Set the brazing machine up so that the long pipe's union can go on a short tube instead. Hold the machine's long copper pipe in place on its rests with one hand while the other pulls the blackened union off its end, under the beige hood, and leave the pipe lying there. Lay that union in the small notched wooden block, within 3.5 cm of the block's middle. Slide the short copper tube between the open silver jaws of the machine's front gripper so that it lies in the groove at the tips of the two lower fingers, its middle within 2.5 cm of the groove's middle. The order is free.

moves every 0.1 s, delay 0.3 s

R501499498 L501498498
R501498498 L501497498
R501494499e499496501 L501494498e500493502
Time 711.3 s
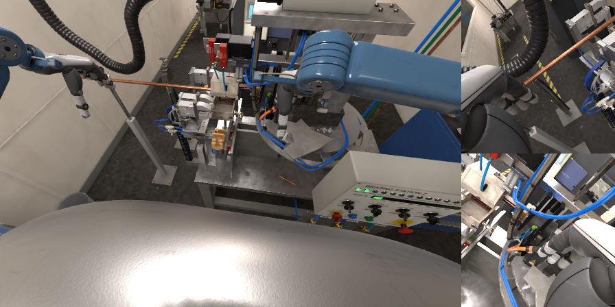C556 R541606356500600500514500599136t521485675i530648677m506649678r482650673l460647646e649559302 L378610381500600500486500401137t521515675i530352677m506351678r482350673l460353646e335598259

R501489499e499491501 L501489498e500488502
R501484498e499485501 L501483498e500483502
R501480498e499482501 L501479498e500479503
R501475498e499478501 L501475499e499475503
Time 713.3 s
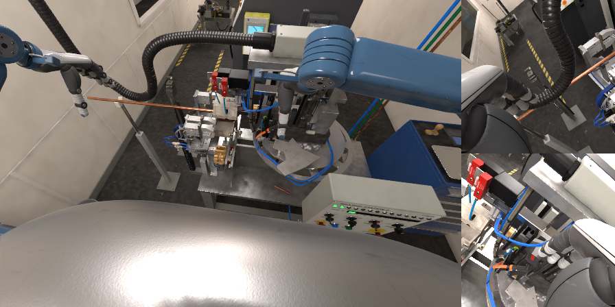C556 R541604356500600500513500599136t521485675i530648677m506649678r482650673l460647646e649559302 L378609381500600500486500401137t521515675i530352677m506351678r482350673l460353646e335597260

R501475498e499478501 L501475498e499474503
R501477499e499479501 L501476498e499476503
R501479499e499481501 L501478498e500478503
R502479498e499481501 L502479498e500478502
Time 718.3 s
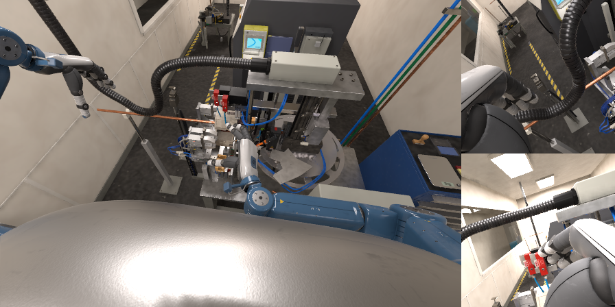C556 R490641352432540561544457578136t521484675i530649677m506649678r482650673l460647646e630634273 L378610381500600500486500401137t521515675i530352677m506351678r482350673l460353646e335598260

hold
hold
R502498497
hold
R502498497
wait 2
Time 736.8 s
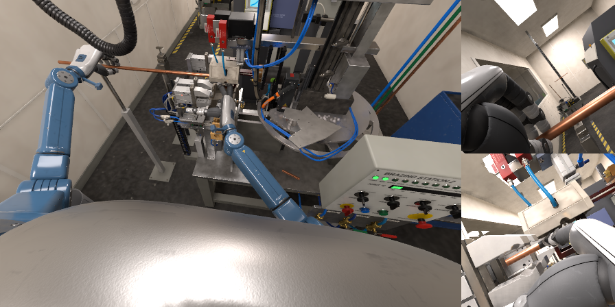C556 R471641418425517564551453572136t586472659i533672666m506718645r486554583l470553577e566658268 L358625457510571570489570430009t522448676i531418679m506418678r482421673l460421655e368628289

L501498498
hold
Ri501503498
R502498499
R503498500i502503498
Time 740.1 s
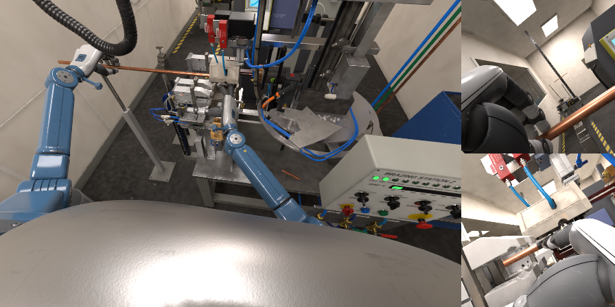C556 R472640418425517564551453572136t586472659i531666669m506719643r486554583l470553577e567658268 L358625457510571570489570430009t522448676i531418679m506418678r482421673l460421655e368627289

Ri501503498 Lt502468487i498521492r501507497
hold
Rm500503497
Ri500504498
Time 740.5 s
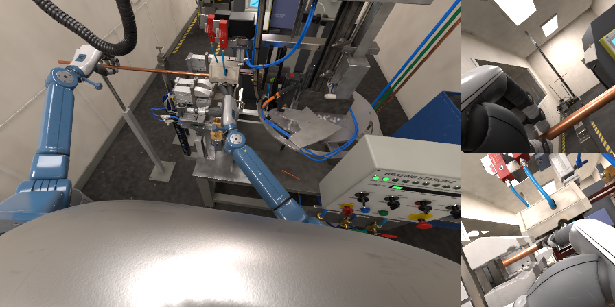C556 R472640418425517564551453572136t586472659i532668668m506718645r486554583l470553577e567658268 L358625457510571570489570430009t522448676i531418679m506418678r482421673l460421655e368627289

Rm500503497
R500498498m499500500
R499497498m499500500
R498497498i499503498m500503497
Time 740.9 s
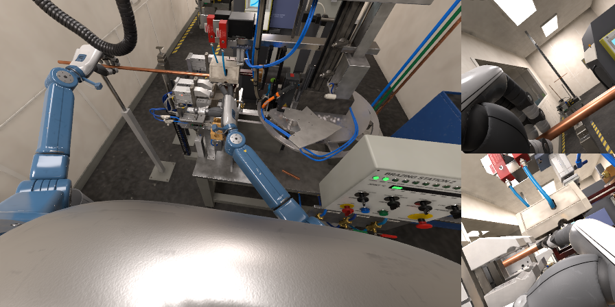C556 R472640418425517564551453572136t586472659i532668668m506720642r486554583l470553577e567658268 L358625457510571570489570430009t522448676i530418679m506418678r482421672l460421655e368627289

R498497498i500503498m500503497
R498498499i500503498m500503497
R500498500m500501498
R501498501m501500500
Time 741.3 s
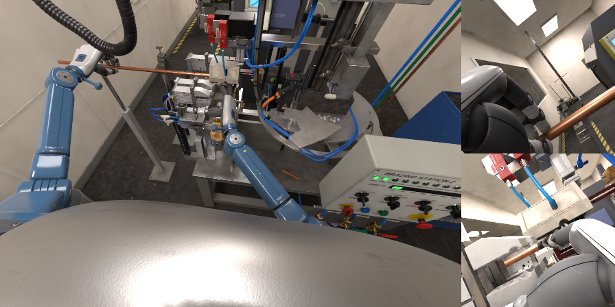C556 R471640418425517564551453572136t586472659i532669668m506722640r486554583l470553577e566658268 L358625457510571570489570430009t522448676i530418679m506418678r482421672l460421655e368627289

Rm500496505
R501499501i501503498m500496505
Rm500498502
Ri501503498m500499501
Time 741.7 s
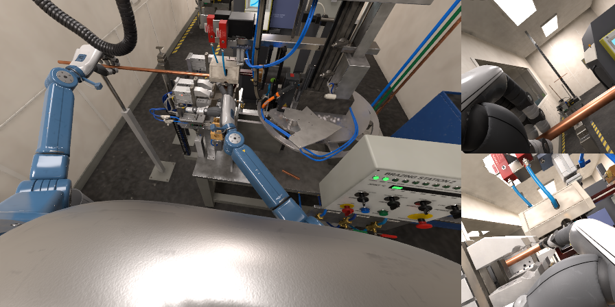C556 R471640419425517564551453572136t586472659i532668668m506722639r486554583l470553577e566658268 L358625457510571570489570430009t522448676i530418679m506418678r482421672l460421655e368627289

R501498499i501504498m500499501
Ri501504498
hold
Ri500503498
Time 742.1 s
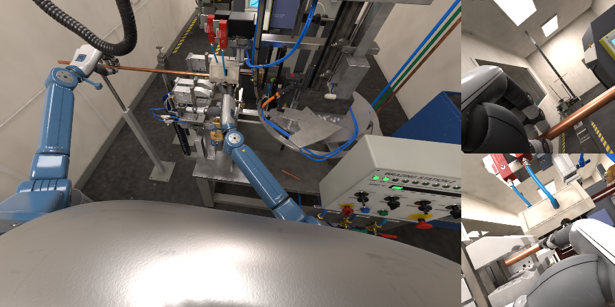C556 R471640419425517564551453572136t586472659i532666670m506719644r486554583l470553577e565658268 L358625457510571570489570430009t522448676i530418679m506418678r482421672l460421655e368627289

R503498499i499503498
Ri498503498
R504499498i498504498
Ri499504498
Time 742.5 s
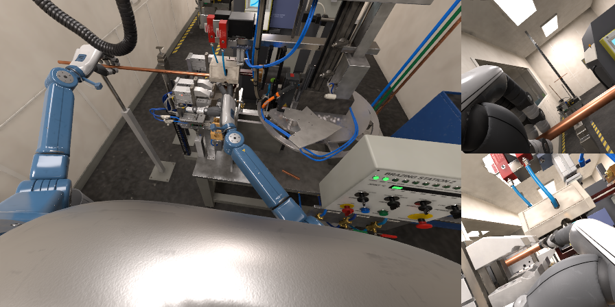C556 R471640419425517564551453572136t586472659i532666669m506718644r486554583l470553577e566658268 L358625457510571570489570430009t522448676i530418679m506418678r482421672l460421655e368627289

hold
Ri502503498
Ri503503498
Ri504503498
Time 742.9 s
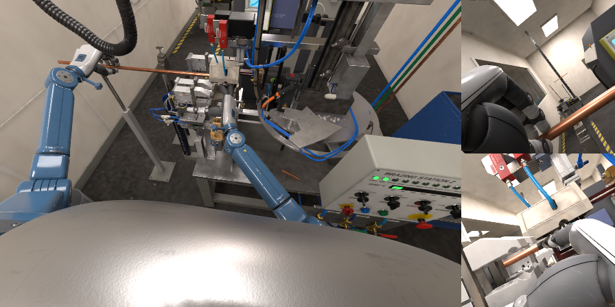C556 R472640419425517564551453572136t586472659i531667669m506718644r486554583l470553577e566658268 L358625457510571570489571430008t522448676i530418679m506418678r482421672l460421655e368627289

Ri503503498
R500498499i500504498
Ri498504498
hold
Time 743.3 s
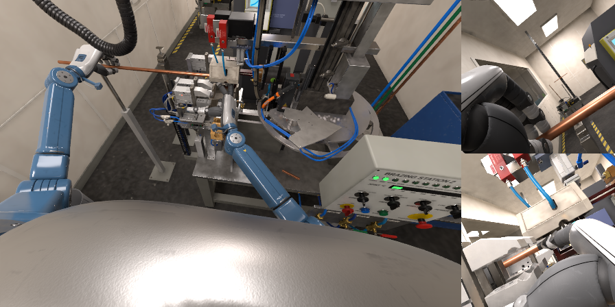C556 R472640419425517564551453572136t586472659i534664670m506718644r486554583l470553577e566658268 L358625457510571570489570430008t522448676i530418679m506418678r482421672l460421655e368627289

Ri497503498
Ri497503498
Ri497504498 Li498522491m500508497r501507497
R501498499i499504498
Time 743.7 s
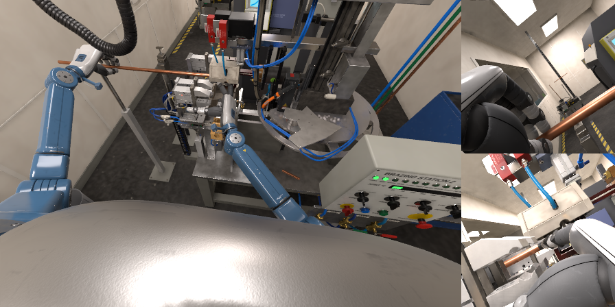C556 R472640419425517564551453572136t586472659i532666669m506718644r486554583l470553577e566658268 L358625457510571570489571430008t522448676i530418679m506418678r482421672l460421655e368627289

R502498499i501503498
R503498499i503503498 L501499499
R504498499i505503498
Ri503504498
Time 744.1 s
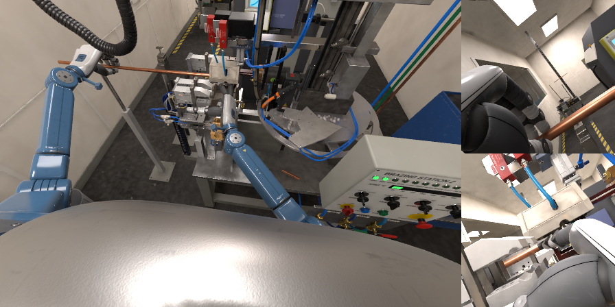C556 R472640419425517564551453572136t586472659i530666669m506718644r486554583l470553577e566658268 L358625457510571570489571430008t522448676i530418679m506418678r483422672l460421655e368627289

Ri500504498
Ri498504498
R501498499i497504498
Ri496503498
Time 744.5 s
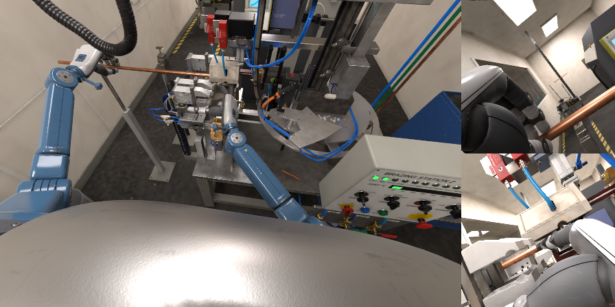C556 R472640419425517564551453572136t586472659i533665670m506718644r486554583l470553577e567658268 L358625457510571570489571430008t522448676i530418679m506418678r483422672l460421655e368627289

Ri497503498
hold
R501499498i502503498
Ri505503498
hold
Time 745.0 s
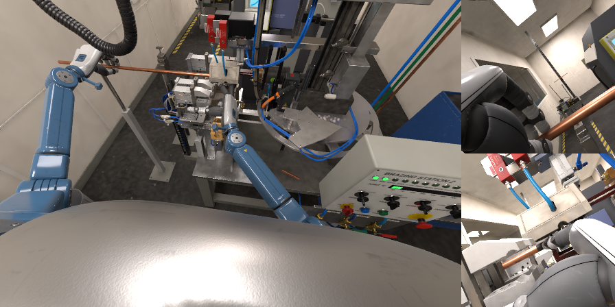C556 R473640419425517564551453572136t586472659i529665670m506718644r486554583l470553577e567658268 L358625457510571570489571430008t522448676i530418679m506418678r483422672l460421655e368627289

Ri501504498
Ri499504498
hold
Ri500504498
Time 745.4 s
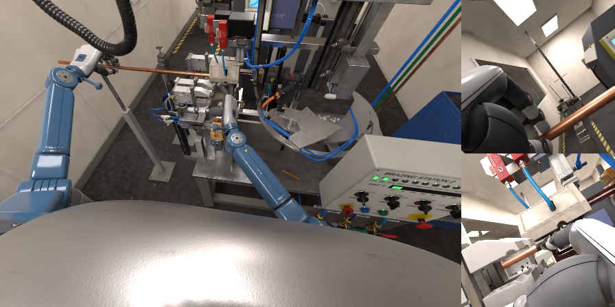C556 R473640419425517564551453572136t586472659i533663671m506718644r486554583l470553577e567658268 L358625457510571570489570430008t522448676i530418679m506418678r483422672l460421655e368627289

hold
Ri500503498
Ri500503498
hold
Ri500504498
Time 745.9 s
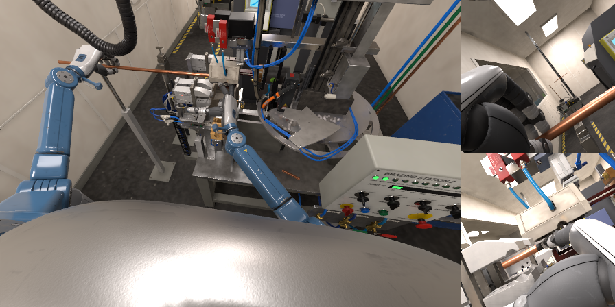C556 R473640419425517564551453572136t586472659i532666669m506718644r486554583l470553577e567658268 L358625457510571570489570430008t522448676i530418679m506418678r483422672l460421655e368627289

Ri500504498
hold
Ri501503498
Ri501503498
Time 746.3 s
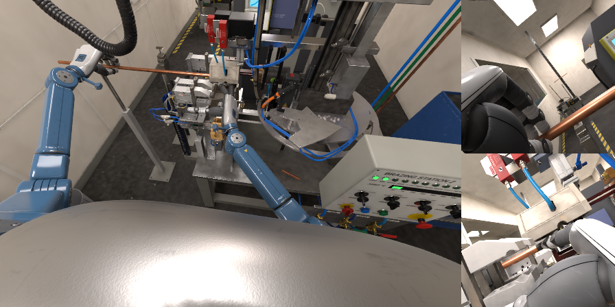C556 R473640419425517564551453572136t586472659i532666669m506718644r486554583l470553577e567658268 L358625457510571570489570430008t522448676i530418679m506418678r483422672l460421655e368627289

hold
Ri500504498
Ri500504498
hold
Ri500503498
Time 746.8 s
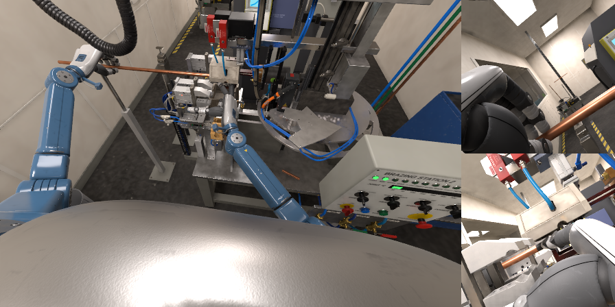C556 R473640419425517564551453572136t586472659i533666670m506718644r486554583l470553577e567658268 L358625457510571570489570430008t522448676i530418679m506418678r483422672l460421655e368627289

hold
Ri499503498
hold
Ri500504498
hold
Ri501503498
Ri502503498
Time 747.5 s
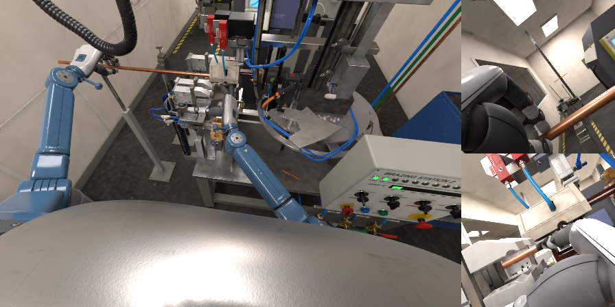C556 R473640419425517564551453572136t586472659i532666669m506718644r486554583l470553577e567658268 L358625457510571570489570430008t522448676i530418679m506418678r483422672l460421655e368627289

hold
Ri503508496
hold
Ri501508495
Ri497508495
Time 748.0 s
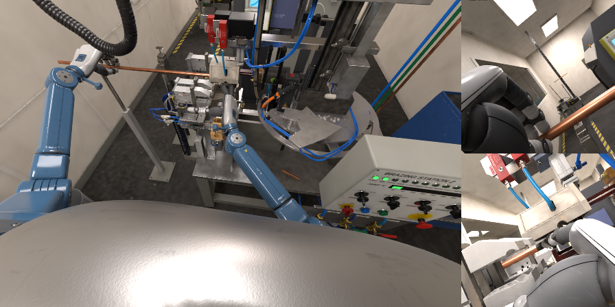C556 R473640419425517564551453572136t586472659i533667668m506718644r486554583l470553577e567658268 L358625457510571570489570430008t522448676i530418679m506418678r483422672l460421655e368627289

Ri495508495
R502499499i495506496
Ri495506496
hold
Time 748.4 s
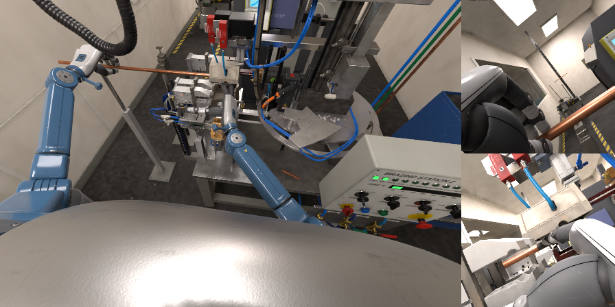C556 R472640418425517563550453573136t586472659i534672666m506718644r486554583l470553577e567658268 L358625457510571570489570430008t522448676i530418679m506418678r483422672l460421655e368627289

Ri496506496
Ri496505497 Lt501469487m500508496r501506497
Ri497503498
hold
Ri498503498
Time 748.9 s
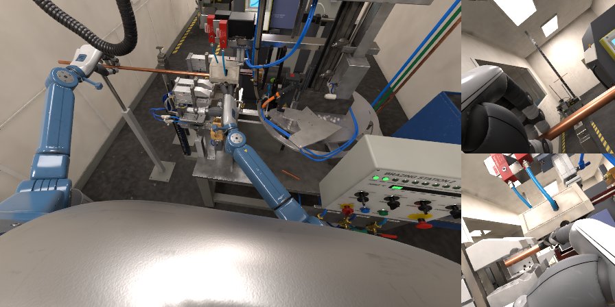C556 R472640418424518563549452573136t586472659i532673665m506718644r486554583l470553577e567658268 L359625457510571570489571430008t522448676i530418679m506418678r483422672l460421655e368627289

R503501500i499503498 Lr501504498
R502502500
Ri499504498
R502502500
Ri497503498 Lr500503499
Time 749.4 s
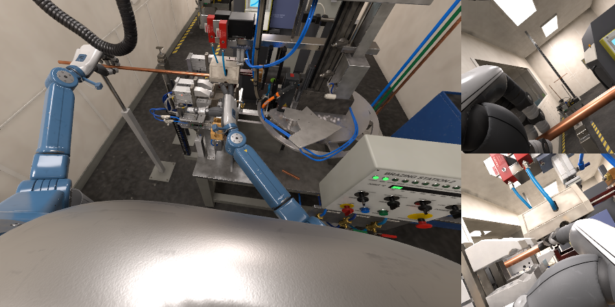C556 R472640418424517563550452572136t586472659i533672666m506718644r486554583l470553577e567658268 L358625457510571570489571430008t521448676i530418678m505418678r483422671l460421655e368628289

hold
Ri495503498
Ri495503498
hold
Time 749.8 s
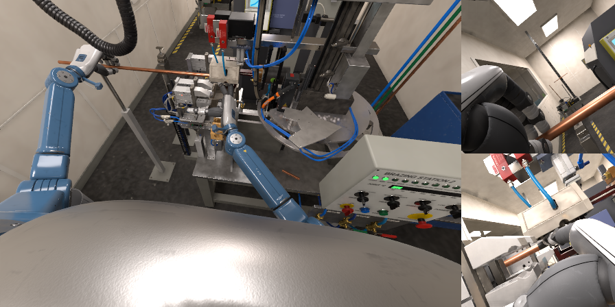C556 R472640418425517563550452572136t586472659i533673665m506718644r486554583l470553577e566658268 L358625457510571570489571430008t521448676i530418678m505418678r483422671l460421655e368628289

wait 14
R502499499498501503500
R502497499497501505500
R502496499497501506500
R502497499497501505500
R502498499
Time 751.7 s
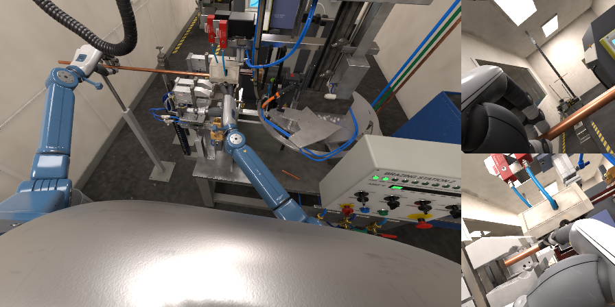C556 R471640418424517563550453572136t586472659i533673665m506718644r486554583l470553577e566658268 L358625457510571570489571430008t521448676i530418678m505418678r483422671l460421655e368628289

R503499499498501502500
hold
Ri498503498 Lt502469488i498523491m501509496r500502499
Ri499503498m500493507
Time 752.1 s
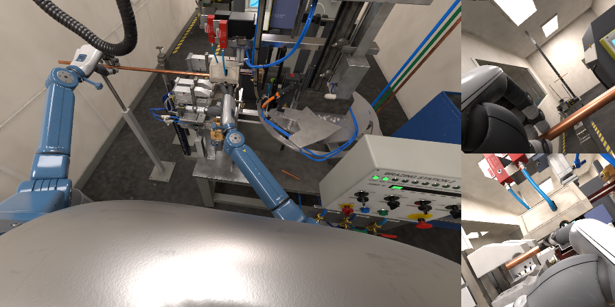C556 R471638418424515563552457573136t586472659i532672666m506718644r486554583l470553577e565658268 L359625457510571570489571430008t521448676i530418678m505418678r483422671l460421655e368628289

hold
Ri499503498m500493507
Rm500493507
Rm499493507
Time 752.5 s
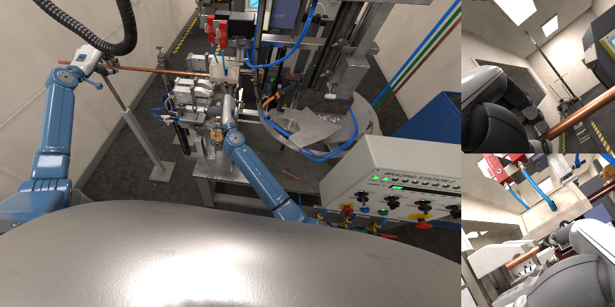C556 R471638418424515563553457574136t586472659i533672666m506714648r486554583l470553577e565658268 L359625457510571570489571430008t521448676i528419678m506418677r483422671l460421655e368628289

Ri497505497
Ri497506496
Ri496506496
Ri495503498
hold
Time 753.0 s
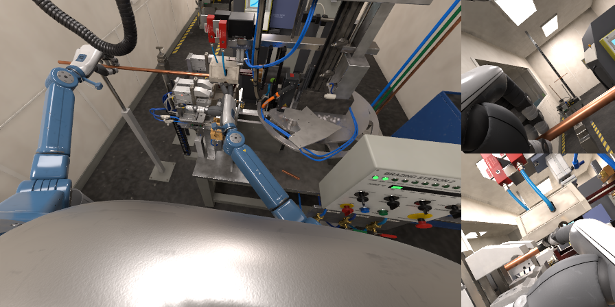C556 R471638418424515563553457573136t586472659i533670667m506712651r486554583l470553577e565658268 L358625457510571570489571430008t521448676i528419678m506418677r483422671l460421655e368628289

Lt504468487i500522491r500501500
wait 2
R501501499i497503498
R501500499
R501499499
R501498499
Ri498503498
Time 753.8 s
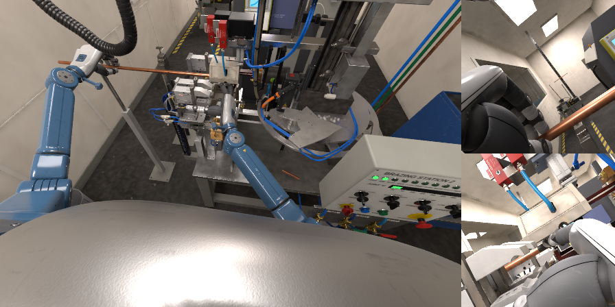C556 R471638418424515564553457573136t586472659i532669668m505711652r486554583l470553577e565658268 L358625457510571570489571430008t521448676i528419678m506418677r483422671l460421655e368628289

hold
Ri500504497
Ri501507496
Ri503508496
Ri504508496
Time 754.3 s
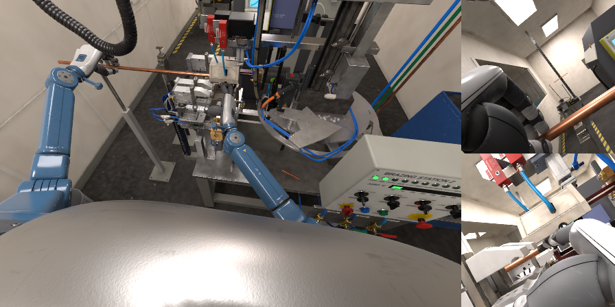C556 R472638418424514564554458573136t586472659i531668668m505711652r486554583l470553577e565658267 L358625457510571570489571430008t521448676i528419678m506418677r483422671l460421655e368628289

hold
Ri501503498
Ri500503498
Ri498504497
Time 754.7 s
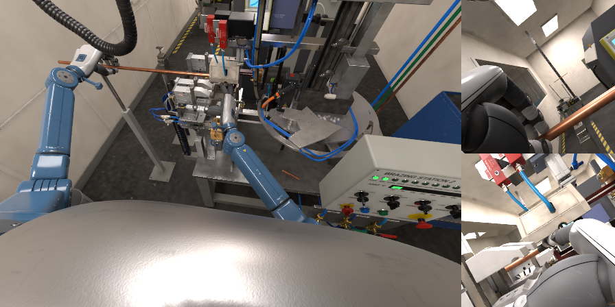C556 R472638418424514564554458573136t586472659i534669668m506711652r486554583l470553577e565658267 L358625457510571570489570430008t521448676i528419678m506418677r483422671l460421655e368628289

R501499500501499500500i498507496e499498504
R501501500502499499500i498508495e496499502
R501502500503500499500e498498504
R501503500i498504498
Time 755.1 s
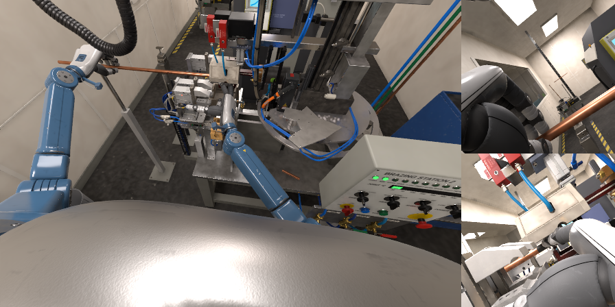C556 R472638418424514564554458573136t586472659i532668668m505710653r486554583l470553577e564658267 L358625457510571570489570430008t521448676i528419678m506418677r483422671l460421655e368628289

R501502500501499500500i499504498
hold
R501500500500500500500
Ri498503498
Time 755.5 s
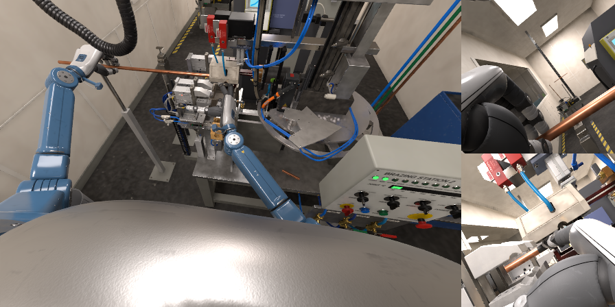C556 R472639418424512564554455572136t586472659i532668668m504710653r486554583l470553577e564658267 L358625457510571570489570430008t521448676i528419678m506418677r483422671l460421655e368628289

hold
Ri497504498
Ri497504498
hold
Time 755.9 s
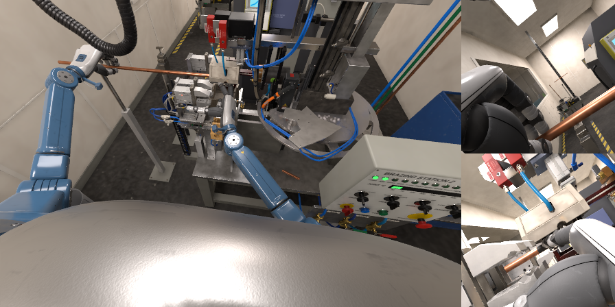C556 R472639419424512564553454571136t586472659i533667669m504709653r486554583l470553577e564658268 L358625457510571570489571430008t521448676i528419678m506418677r483422671l460421655e368628289

Ri496503498
hold
hold
Lr500500501
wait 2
Lr500502499
Ri497503498
R501499499 L499499499
R503498500 L498499499
Ri499504498 L497499499
Ri499504498
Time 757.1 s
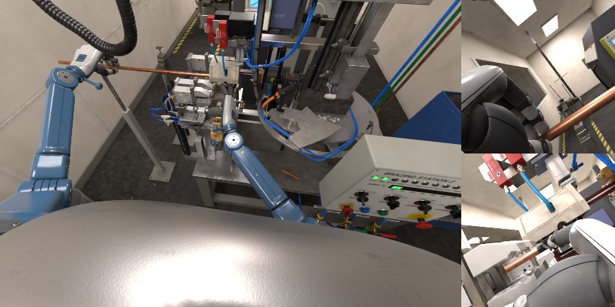C556 R472639419424512564553454571136t586472659i532667669m504709653r486554583l470553577e564658268 L358625457510571570489571430008t521448676i528419678m506418677r482421672l460421655e368628289

Ri499503498
Ri499503498m501497503 L499499499
hold
Ri499504498m500496503
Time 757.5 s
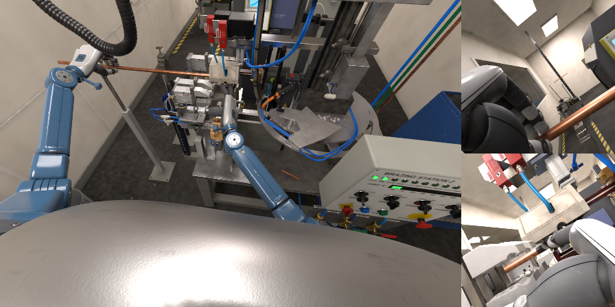C556 R472639419424512564553454572136t586472659i532665670m504708655r486554583l470553577e565658268 L358625457510571570489571430008t521448676i528419678m506418677r482421672l460421655e368627290

Ri499504498m500495504
Ri498504498
hold
Ri498505498
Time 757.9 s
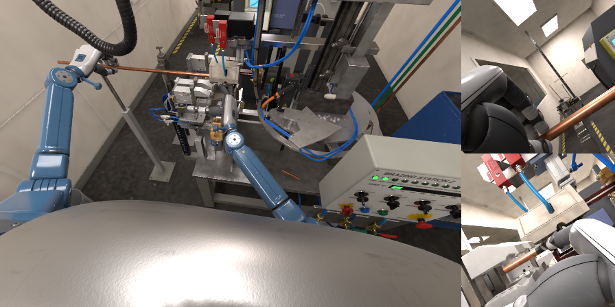C556 R472638419424512564553454571136t586472659i532663671m505706656r486554583l470553577e565658268 L358625457510571570489571430008t521448676i528419678m506418677r482421672l460421655e368627289

hold
R500499499
R499499499
R498500499
hold
Ri498505497
Ri499505497
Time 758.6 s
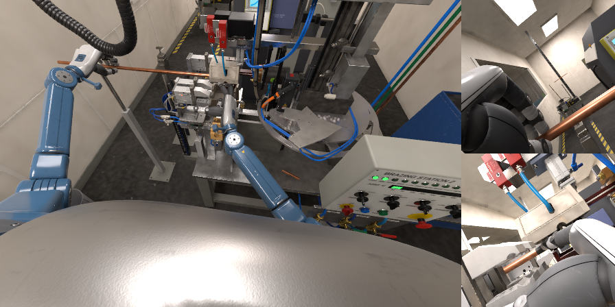C556 R472638419424512564553454571136t586472659i532663671m504706656r486554583l470553577e564658268 L358625457510571570489570430008t521448676i528419678m506418677r482421672l460421655e368627289

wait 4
Lt505468487i501523490r500501500
hold
hold
Ri500505497m503494504
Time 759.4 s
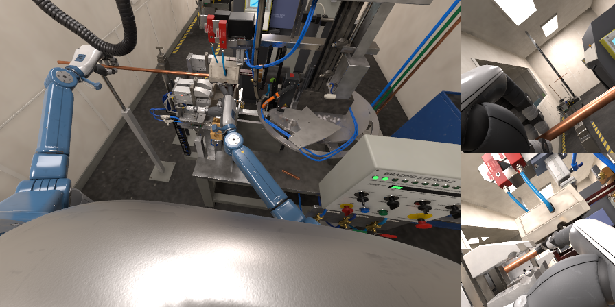C556 R472639419425512564554454571136t586472659i532663671m504706656r486554583l470553577e564658268 L357625457510571570489570430008t521448676i529419678m506418677r482421672l460421655e368627289

Rm504495504 Lt503468487i497522491m500508496
Rm505494504
Rm505493506
Ri498505498m505491507
Ri497505497m504490508
R499498498500499500500i496507496m503489508
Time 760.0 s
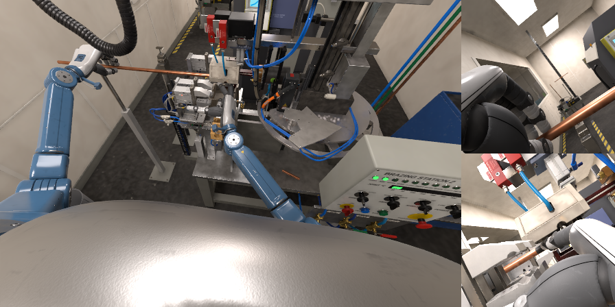C556 R472639419425512564554455571136t586472659i533663671m506706656r486554583l470553577e564658268 L357625457510571570489571430008t522448676i531419678m506418677r482421672l460421655e368627289

Ri494501499m502489508
Ri494496502m502489508
Ri494495502m502490508
Ri496495502m503491507
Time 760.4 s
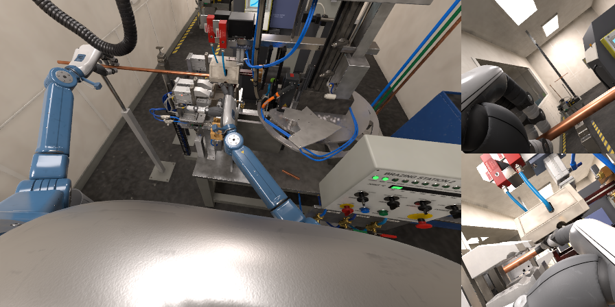C556 R472639419424512564554455571136t586472659i533664670m506706656r486554583l470553577e564658268 L357625457510571570489571430008t522448676i531419678m506418677r482421672l460421655e368627289

Ri502501500
Ri504503499m502492506
Ri504504498m501493506
Ri503504498m500494506
